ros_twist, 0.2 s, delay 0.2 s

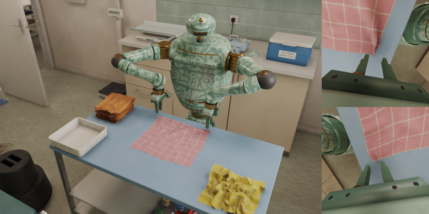R 322 -153 59, 0 0 -100, 100 0 0, 31. L 325 184 59, 0 0 -100, -100 -2 0, 38. Base. Camera 1613 611 1001, -74 -43 -52, -49 87 -2

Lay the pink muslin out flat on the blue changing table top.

right_twist: {linear: {x: 0.000, y: 0.000, z: 0.000}, angular: {x: 0.00, y: 0.00, z: 0.00}}
right_gripper: {position: 0.031}
left_twist: {linear: {x: 0.000, y: 0.000, z: 0.000}, angular: {x: 0.00, y: 0.00, z: 0.00}}
left_gripper: {position: 0.038}
cmd_vel: {linear: {x: 0.000, y: 0.000}, angular: {z: 0.00}}
